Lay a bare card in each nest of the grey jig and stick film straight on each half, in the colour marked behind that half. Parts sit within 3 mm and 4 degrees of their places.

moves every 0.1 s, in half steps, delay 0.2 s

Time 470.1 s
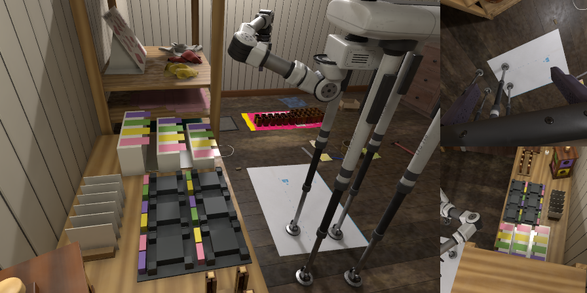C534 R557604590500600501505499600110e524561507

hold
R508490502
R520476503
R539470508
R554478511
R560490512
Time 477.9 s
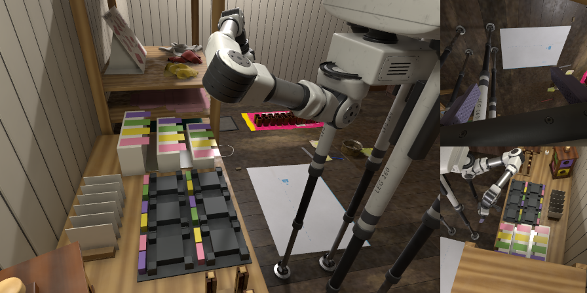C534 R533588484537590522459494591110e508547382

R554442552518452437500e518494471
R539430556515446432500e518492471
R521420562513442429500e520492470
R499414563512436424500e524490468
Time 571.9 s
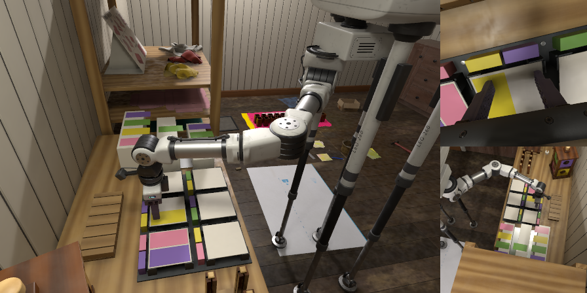C534 R457661394501600506480494598062e547589390

R498482505e501484497
R496456514
R495424519
R494412531
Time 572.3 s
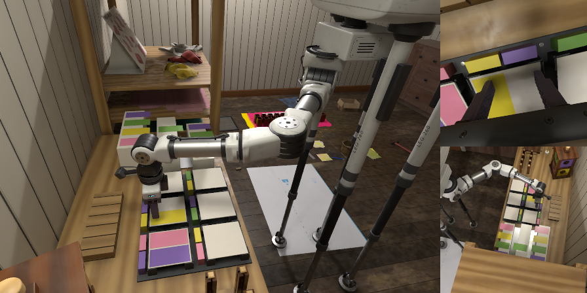C534 R456657395500600507481493598062e547587390

R486414553498500501500
R481432580e476460511
R475450599e463464521
R475464606499500498500e456474527
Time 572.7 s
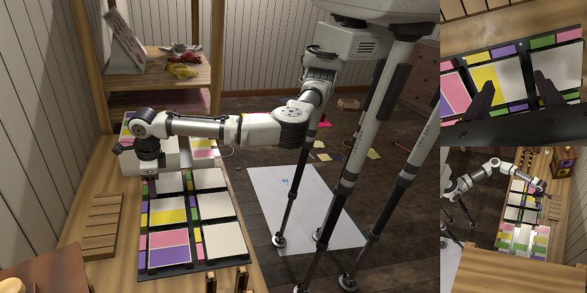C534 R454641405499600506481494598062e545579390

R472474610e451486532
R473480611e452488536
R473484611498500501500e451486539
R473490611e445496545
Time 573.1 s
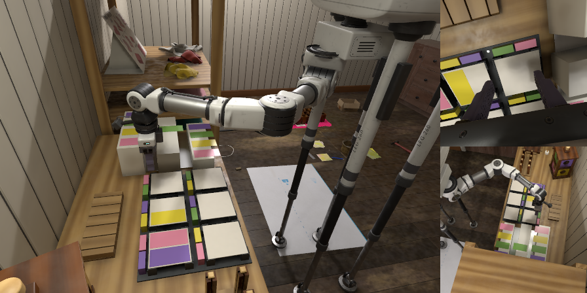C534 R449635423500600505481495598062e538576395

R469486612e443490550
R471490612499500498500
R473492611
R471492612498500501500
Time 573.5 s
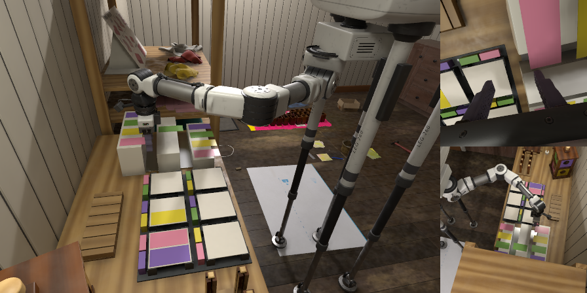C534 R443633448500600504481497598062e525573406

R470492611498500501500e449496568
R471492612e450490574
R471492612e449492581
R471496612498500501500e452498586
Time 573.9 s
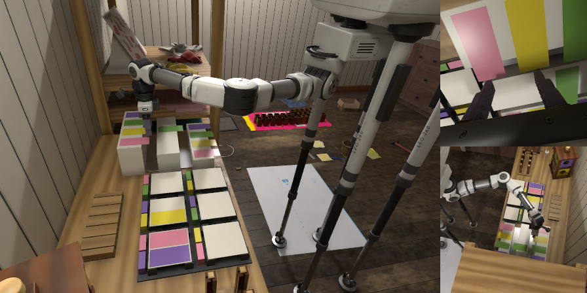C534 R438631470500600502481498598062e514572420

R471496612e457496591
R472498610e460496596
R473502607
R474508597498500501500
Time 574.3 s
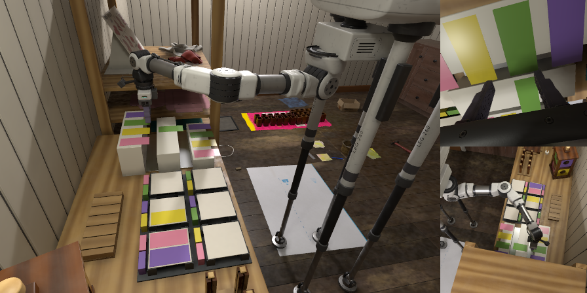C534 R432630493500600501481499598062e505572438

R480516578
R487518555
R492514527
R496506509
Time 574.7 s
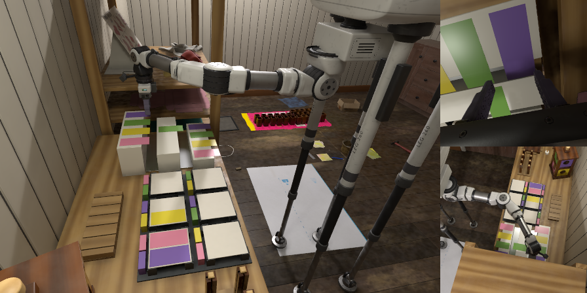C534 R428633509500600500481500598062e501574455

hold
hold
hold
hold
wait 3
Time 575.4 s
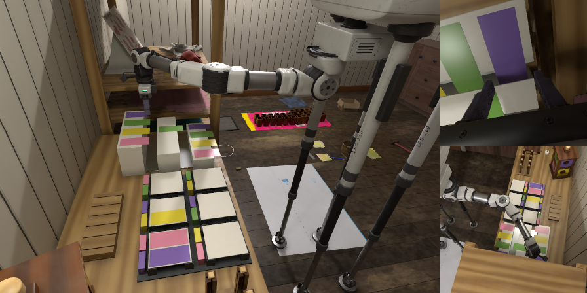C534 R428634510500600500481500598062e501574456

R499514498
R500530496497500499500
R497536495
R495528498
R495516498
hold
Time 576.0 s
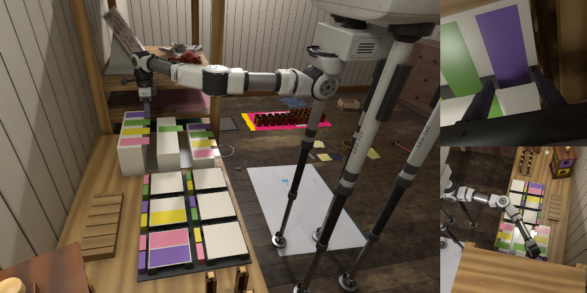C534 R427638509500600499481501598062e500577456

hold
R500500500500500500484
hold
hold
hold
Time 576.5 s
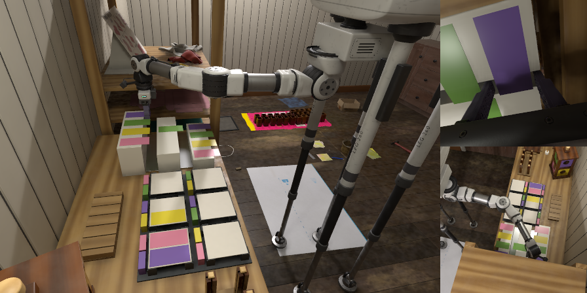C534 R427640509500600499481501598062e500578457

R502500499
hold
R502498499499500498495
R502494499
R502488499e501488502
Re502488499
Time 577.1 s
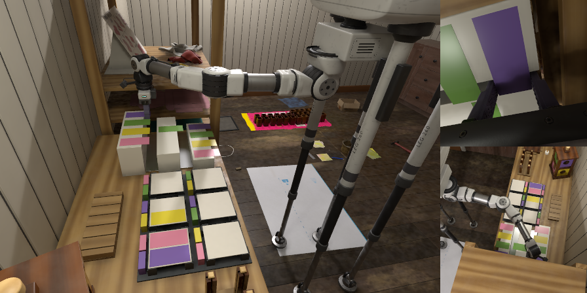C534 R427640509500600499481501598050e500578457

R502488499
hold
hold
hold
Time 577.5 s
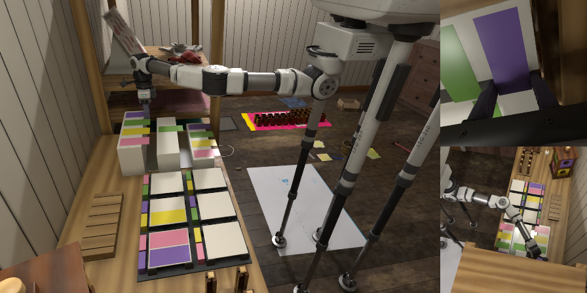C534 R427638509500600499481501598050e500576457

R501500502
R503498501
hold
R504498500
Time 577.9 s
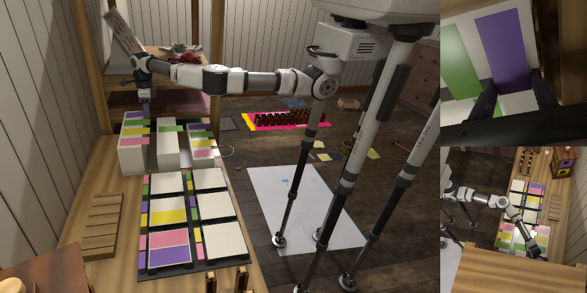C534 R427638509501600499481501598050e500576457

hold
hold
hold
R503478496
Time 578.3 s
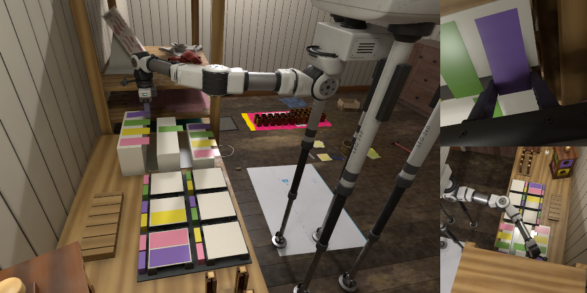C534 R428638509501600499481501598050e500576456

R506454490
R511426482
R514414472e508452470
R522422449e515452446
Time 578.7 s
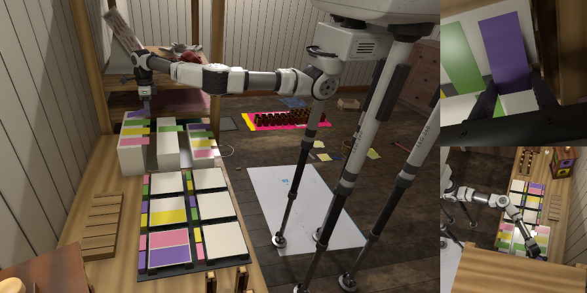C534 R428634509501600499481501598050e501574455

R533442424500500500500e527464414
R541468406e533480399
R544484399e542492394
R545496397e546496398
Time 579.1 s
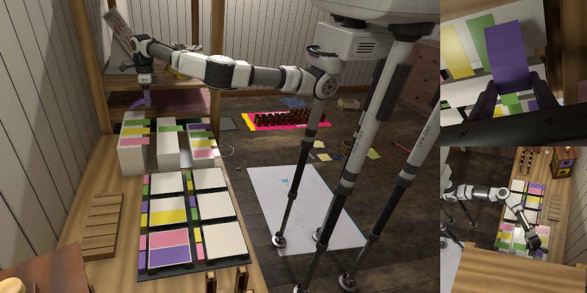C534 R433618497500600499481501598050e506565439

R547504396e551500403
R545508397e553502411
R545510397e558504415
R545512397e561506420
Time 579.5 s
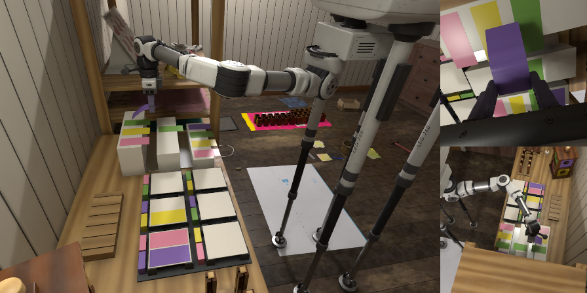C534 R442618476500600499481501598050e515565419

R545516397e564506425
R545516397e567506431
R545516397500500500500
R543518398
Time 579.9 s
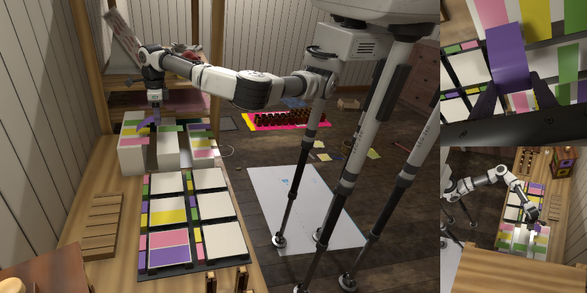C534 R450620458500600499481501598050e525566407

R543520398e570512445
R544522399e573508450
R544524399e571508455
R544530399
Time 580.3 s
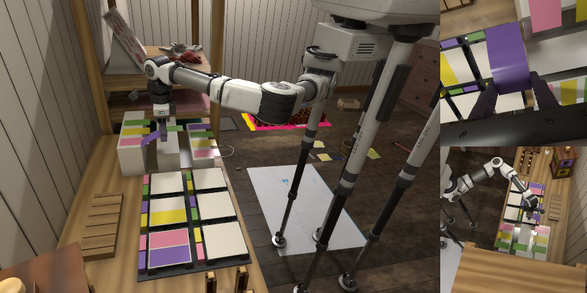C534 R460624435500600500481500598050e542568392

R543534400
R539546407
R536558418e554528477
R528574436e541530484
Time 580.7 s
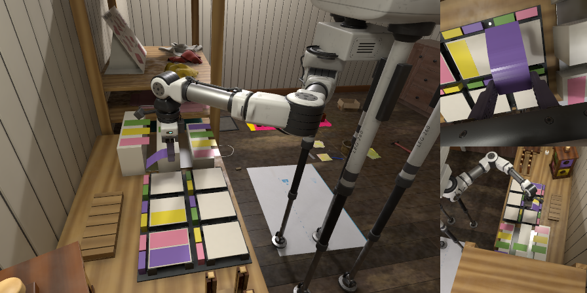C534 R469630416500600500481500598050e556573385

R519578453e528534489
R513570470e518536495
R509550479e510524497
R506528490
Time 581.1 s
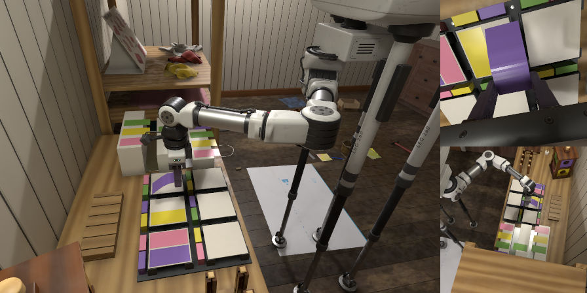C534 R474644404500600500481500598050e562580383

hold
hold
hold
hold
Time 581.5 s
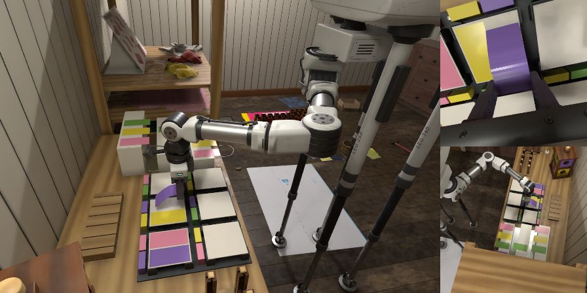C534 R475649402500600500481500598050e563581382

R497522499
R496546497
R497558499501500497500
R499552498
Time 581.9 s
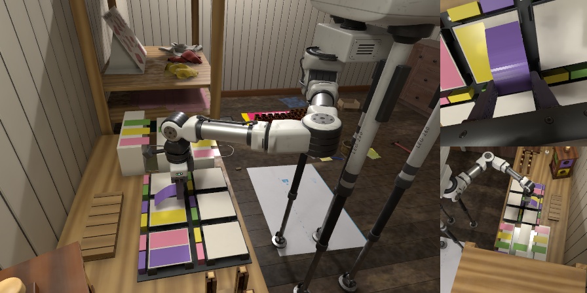C534 R475650402500600500481500598050e563582382

R499532498500500500500
R500516500501500502512
R500504500
R500502500500500500500
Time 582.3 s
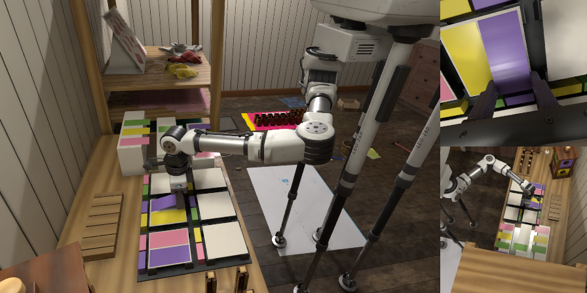C534 R474660401501600500481500598050e562588383

hold
hold
hold
R500498500
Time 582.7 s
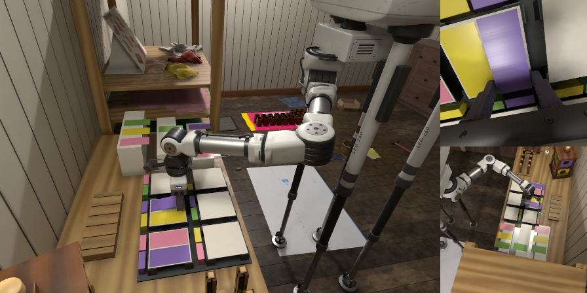C534 R474661401501600501481500598062e562588383

R502490495
R505484488497500499500e505484497
R509486475493500499500e507480496
R511492466490500499500e507482496
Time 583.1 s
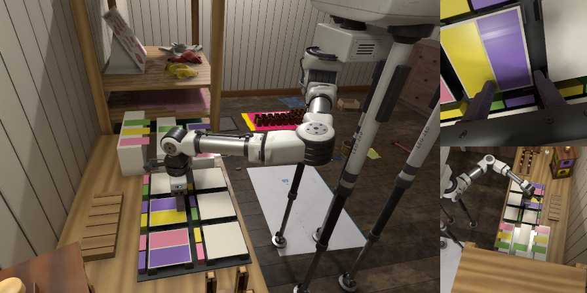C534 R474660401501600500481500598062e562587383

R510502465492500498500e510490497
R508508470494500497500
R505514481
R501516493
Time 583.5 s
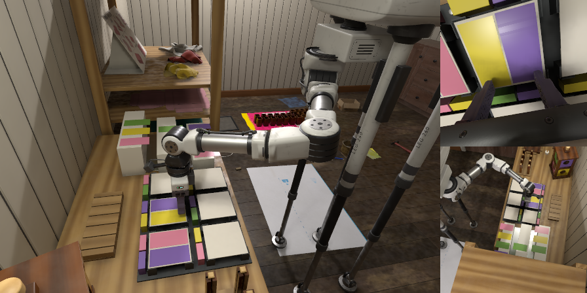C534 R476658395502600495481505598062e563585382

R485512497498500501500
R468504495
R444504490
R428504486
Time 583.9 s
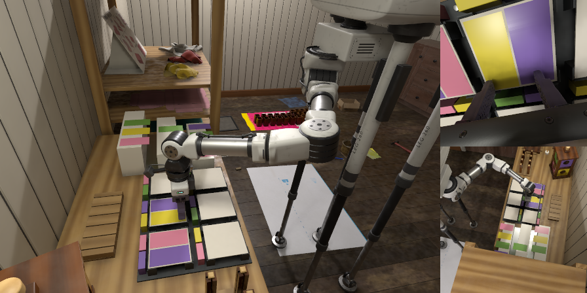C534 R476661393503600494481507598062e563585383

R420504485e428504531
R423504486e432502534
R448504490e454498524
hold
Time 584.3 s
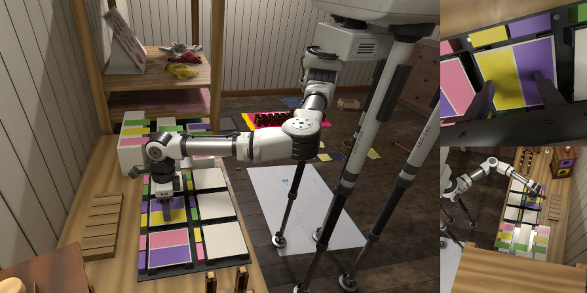C534 R462661390503600494482507598062e548587389

hold
hold
R500480509
R501458522501498502500
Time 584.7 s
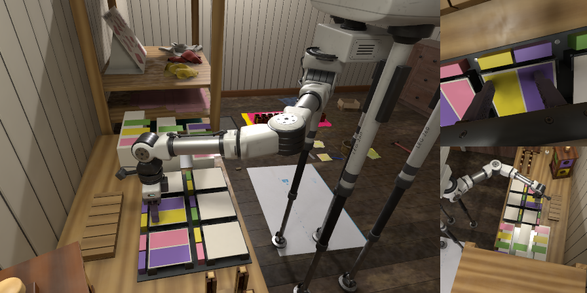C534 R458661390503600494482507598062e546587390

R503438546
R504436569
R504446594e494468501
R506464609503500501500e489476504
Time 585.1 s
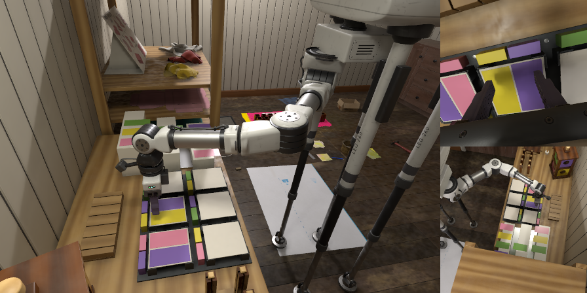C534 R458654394502600494481506598062e547584389

R508476617e484486509
R508480617504500500500e476494511
R507486618e471496518
R507488618e466498521
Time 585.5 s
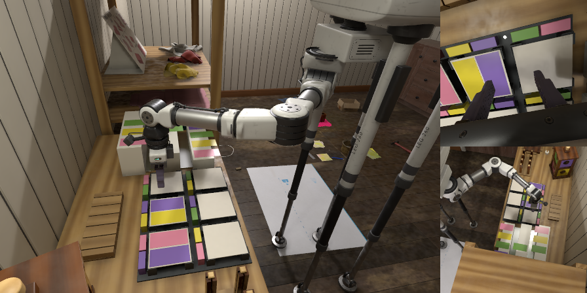C534 R459645414501600495481505598062e545579390

R508490620503500501500e463500523
R508490620
R508492620504500500500
R507492618
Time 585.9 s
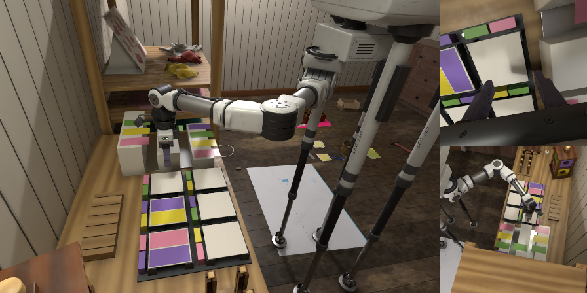C534 R461642440501600496481504598062e537578396

R507492618
R508492620503500501500
R508494620
R507496618503500501500
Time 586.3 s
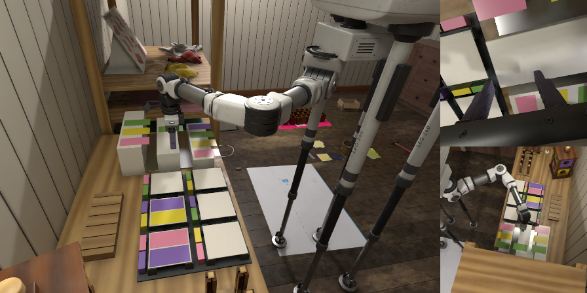C534 R462641464501600498481503598062e527580404

R506502613503500501500e450482558
R506508604e454484558
R505516582503500501500e465494547
R504520560
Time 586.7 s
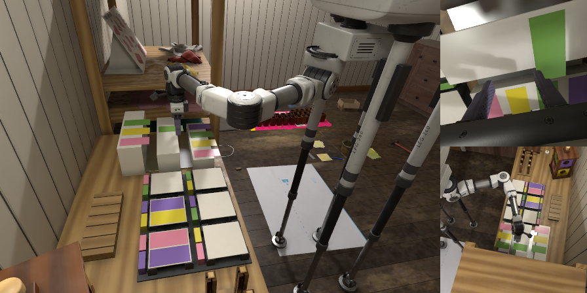C534 R464640484500600499481501598062e519580413

R501514530
R501506511
hold
hold
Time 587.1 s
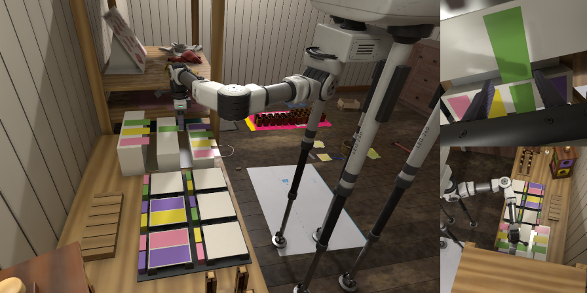C534 R464643497500600500481500598062e513580421

hold
R499514503
R497528504499502498500
R495534503
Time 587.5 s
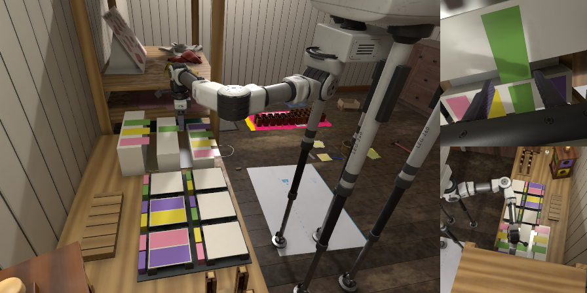C534 R464643497500600500481500598062e513580421

R493526499
R496516500
hold
hold
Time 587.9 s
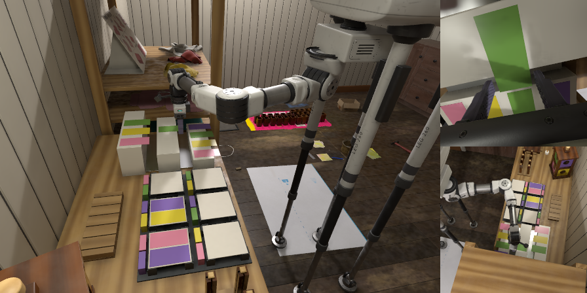C534 R464649498501600500481501598062e513583422

R500500500500500500484
hold
hold
hold
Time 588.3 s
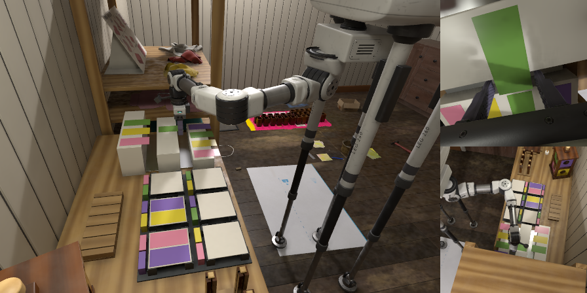C534 R463650498501600500482500598055e513584422

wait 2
R501498497500500500495
R502494499
R502488499
R500486500
hold
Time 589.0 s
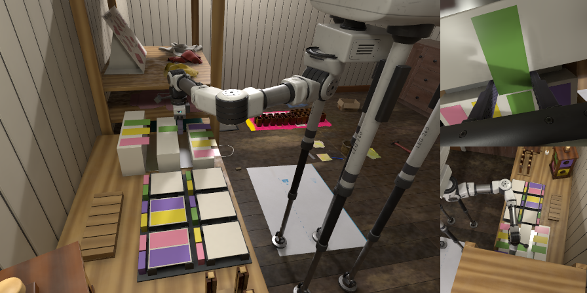C534 R463650498501600500482500598050e513584422

R502494499
hold
hold
R504498500
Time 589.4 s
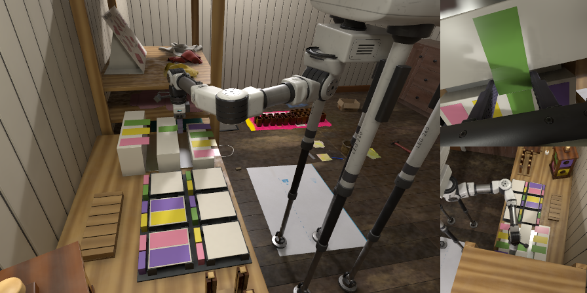C534 R463648498500600500482500598050e513583422

R503498501
hold
R503498501
hold
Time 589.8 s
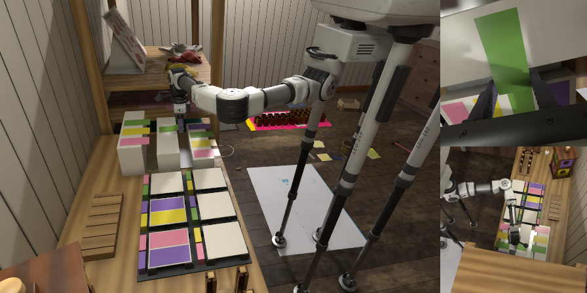C534 R464648498501600500481500598050e513583422

hold
hold
hold
R502478495e503480494
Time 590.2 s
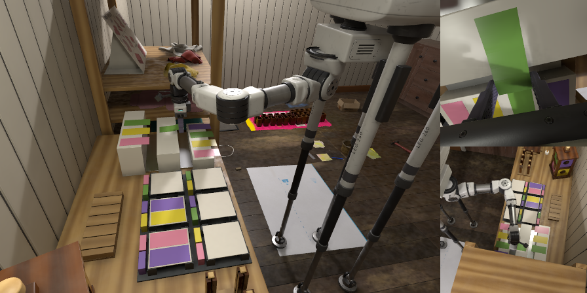C534 R464648498501600500482500598050e513583422

R503454489
R503426480
R502414471
R505418447e526460465
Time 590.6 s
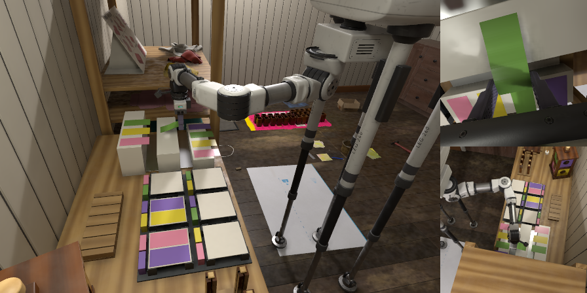C534 R465640496500600500481500598050e514578420

R509436422e541464447
R509464401e552482437
R510488391e560494432
R509506389e561508436
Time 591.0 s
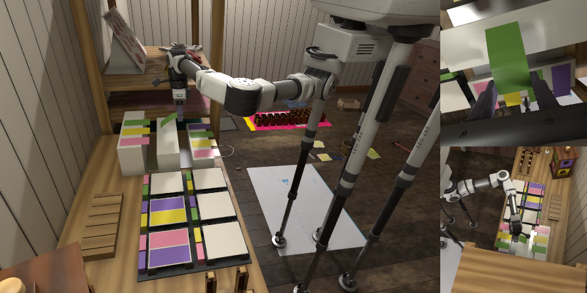C534 R466627485500600500481500598050e518572414

R510514387e564508439
R509520389498500501500e566514442
R511522388e564510450
R510526391e563514453
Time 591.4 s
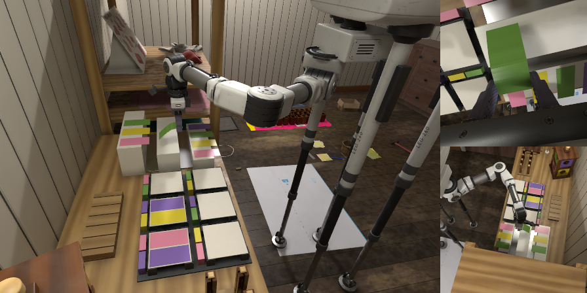C534 R468629460500600500481500598050e534573398

R509528389e563514460
R508534392e557518463
R508546397e552528471
R506552412
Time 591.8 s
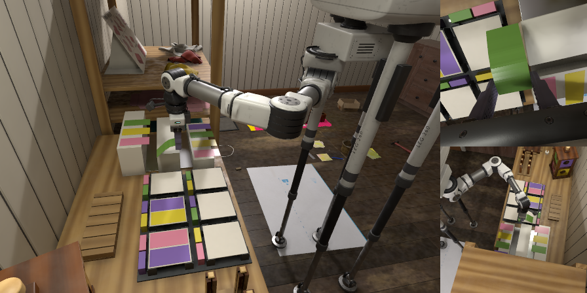C534 R470635438500600500481500598050e546577390

R506568430
R504558450e522522490
R504546466
R502524483
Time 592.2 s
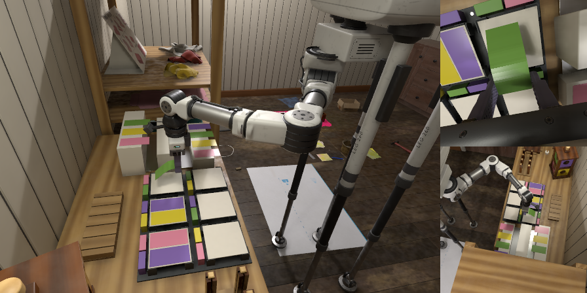C534 R471646423500600500482500598050e553583386

hold
R500502500
hold
hold
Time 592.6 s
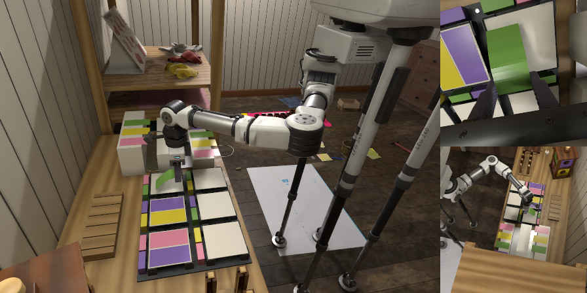C534 R471649421500600500482500598050e554584386

hold
R500522500e499504503
R498544501e499516503
R500556500e497522504
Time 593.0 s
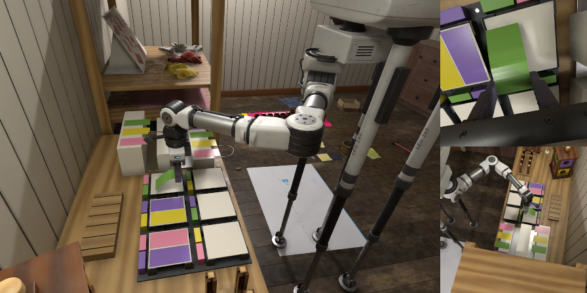C534 R471649421500600500482500598050e554584386

R500552500
R499532498
R500516500500500500512
hold
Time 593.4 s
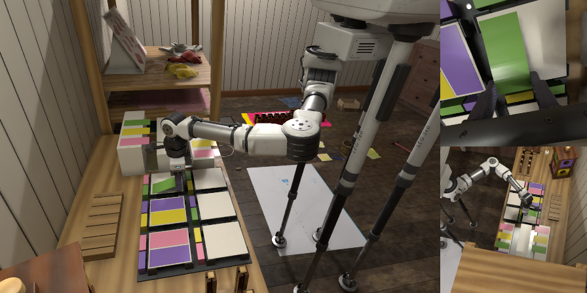C534 R471660421500600500482500598050e554588386

hold
hold
hold
hold
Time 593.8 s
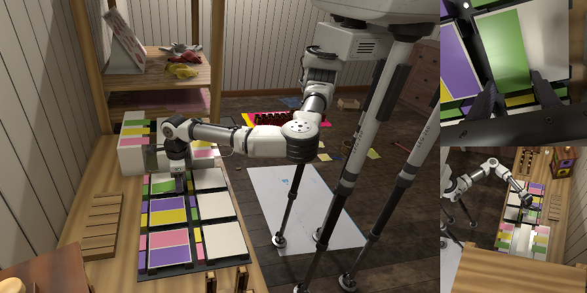C534 R471661421501600500482500598062e554589387

R498498501
R498490505503500501500
R498484513
R498486524505500502500
